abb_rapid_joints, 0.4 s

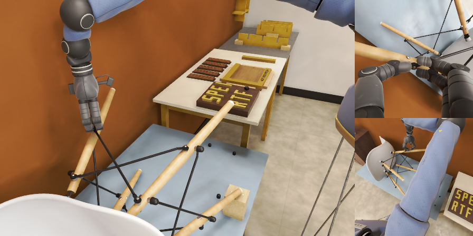R joints 108 29 -124 77 -68 28 36, 907 -252 397, -8 10 -99, -18 98 12, 9, tips 0 -16 159, 15 15 160, -15 15 160. Torso joints 756. Base. Camera 686 528 889, -5 -86 -51, -100 6 0
MoveAbsJ [108.3,29.2,-124.0,76.8,-67.7,27.9,36.5], vmax, fine, tool0;
g_MoveTo 8.7;
Set_thumb [0.0,-16.0,158.6];
Set_index [15.2,14.8,159.9];
Set_middle [-15.2,15.5,160.4];
Set_torso [756.2];
Set_base [0.0,0.0,0.0];

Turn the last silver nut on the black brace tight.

MoveAbsJ [111.2,24.1,-132.5,74.5,-65.5,33.4,-0.6], vmax, fine, tool0;
g_MoveTo 0.0;
Set_thumb [0.0,-11.0,158.6];
Set_index [15.2,9.9,159.9];
Set_middle [-15.2,10.5,160.4];
